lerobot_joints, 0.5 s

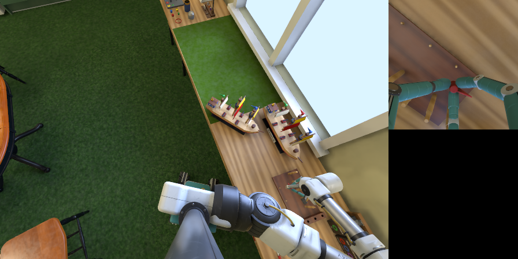R joints 61 117 -100 138 69 -57 -13, 192 -525 149, 0 0 -100, 77 64 -1, 8, tips 0 -11 200, 10 5 200, -8 5 200. Torso joints 474. Base. Camera 27 0 1193, 35 8 -93, 21 -98 -1
{"j1.pos": 60.7, "j2.pos": 116.7, "j3.pos": -100.4, "j4.pos": 138.2, "j5.pos": 68.8, "j6.pos": -56.5, "j7.pos": -13.0, "grip.pos": 5, "thumb_x.pos": 0.0, "thumb_y.pos": -10.5, "thumb_z.pos": 199.8, "index_x.pos": 10.0, "index_y.pos": 4.8, "index_z.pos": 200.3, "middle_x.pos": -8.2, "middle_y.pos": 5.4, "middle_z.pos": 199.9, "t1.pos": 474.1, "forward.pos": 0.0, "left.pos": 0.0, "turn_left.pos": 0.0}

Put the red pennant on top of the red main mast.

{"j1.pos": 66.3, "j2.pos": 98.7, "j3.pos": -82.8, "j4.pos": 138.3, "j5.pos": 79.6, "j6.pos": -77.1, "j7.pos": -7.4, "grip.pos": 0, "thumb_x.pos": 0.0, "thumb_y.pos": -6.5, "thumb_z.pos": 198.6, "index_x.pos": 5.7, "index_y.pos": 2.1, "index_z.pos": 198.6, "middle_x.pos": -5.1, "middle_y.pos": 3.3, "middle_z.pos": 198.3, "t1.pos": 473.7, "forward.pos": 0.0, "left.pos": 0.0, "turn_left.pos": 0.0}
